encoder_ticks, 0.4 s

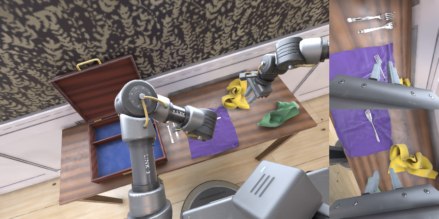R joints 122 40 -124 113 -57 21 79, 495 -249 137, 0 21 -98, 100 -9 -2, 30. L joints 116 -3 -118 125 -66 -23 100, 475 29 92, 52 -9 -85, 76 -41 50, 18. Torso joints 609. Base. Camera 128 145 883, 51 -1 -86, -26 -95 -15
3437,2503,638,3337,1397,2288,2943,30,3363,2013,706,3475,1299,1782,3189,18,609,0,0,2048

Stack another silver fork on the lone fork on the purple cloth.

3437,2502,638,3336,1397,2288,2943,30,3371,2093,725,3438,1340,1903,2908,21,609,0,0,2048
